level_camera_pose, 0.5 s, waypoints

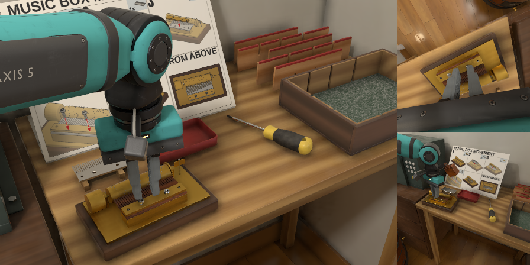R -86 441 503, 0 100 0, -95 0 -32, 15. Camera 524, -1 56 83, 100 2 0
R478610376500600500405500468015

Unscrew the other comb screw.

R482610378500600499433501574015
